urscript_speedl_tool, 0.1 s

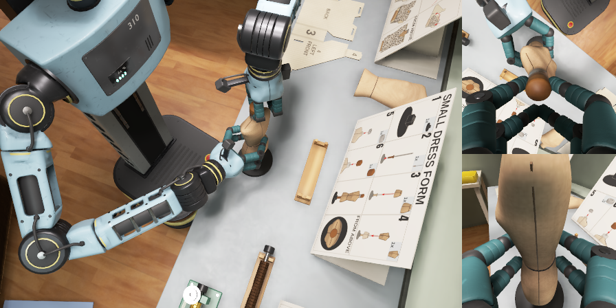R 12 810 381, 66 30 69, 73 0 -69, 37, tips 18 -28 131, 19 25 131, -19 28 131, -19 -28 131. L 31 663 389, 0 100 0, -23 0 97, 19, tips 19 17 129, 19 -18 131, -19 -5 125, -19 5 125. Base. Camera 961, -5 92 39, 100 6 0

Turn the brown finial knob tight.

speedl(in_tool([0.000, 0.000, 0.000, 0.00, 0.00, 0.00]), a=5) # right
rq_move(203) # right
set_thumb([-0.010, -0.050, 0.010]) # right
set_index([0.010, 0.090, 0.030]) # right
set_middle([0.010, 0.090, 0.010]) # right
set_ring([0.010, -0.080, 0.020]) # right
speedl(in_tool([0.000, 0.000, 0.000, 0.00, 0.00, 0.00]), a=5) # left
rq_move(255) # left
set_thumb([0.000, 0.170, 0.060]) # left
set_index([-0.020, -0.280, 0.130]) # left
set_middle([0.000, -0.150, 0.100]) # left
set_ring([0.000, 0.170, 0.100]) # left
set_base([0.000, 0.000, 0.00])
